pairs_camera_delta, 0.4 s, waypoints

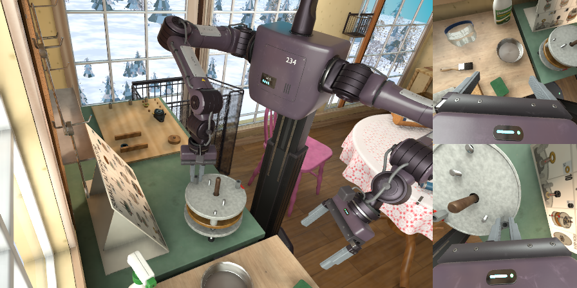R -67 112 1015, -10 81 58, -98 0 -18, 16. L 239 233 722, -64 67 37, -13 -58 80, 110. Base. Camera 836, 11 -81 -57

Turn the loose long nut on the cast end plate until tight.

R: position x=-1 y=+0 z=+0 rotation rx=-6.1 ry=+43.5 rz=+31.1 grip=-16 | L: position x=+0 y=+0 z=+0 rotation rx=+0.0 ry=+0.0 rz=+0.0 | base forward=+0 left=+0 turn_left=+0.0
